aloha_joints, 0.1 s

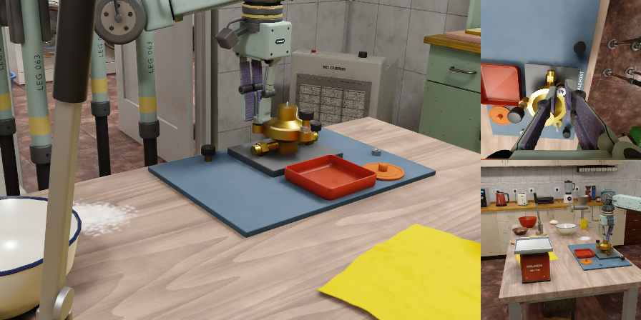R joints -62 103 77 115 73 96 34, 648 15 92, 0 0 -100, -100 0 0, 14. Torso joints 501. Camera 1341 -631 371, -70 61 -36, 65 76 2
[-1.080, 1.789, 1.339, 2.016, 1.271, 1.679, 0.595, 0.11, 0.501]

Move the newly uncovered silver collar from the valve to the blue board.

[-1.078, 1.806, 1.315, 2.000, 1.247, 1.697, 0.600, 0.08, 0.501]
